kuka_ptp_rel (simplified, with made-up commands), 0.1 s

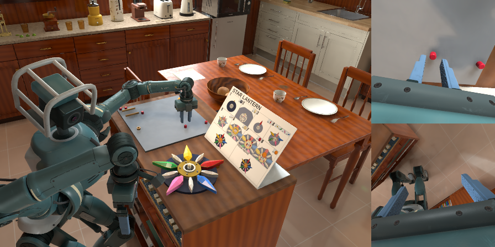R joints 2 134 25 97 -42 105 -157, 330 -349 280, 0 0 -100, 0 -100 0, 110. L joints 98 67 -84 82 -89 104 -54, 474 451 58, 0 0 -100, 93 36 0, 30. Torso joints 251. Base. Camera 470 -877 911, 0 83 -55, 100 1 2

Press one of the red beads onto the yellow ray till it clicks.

; hold
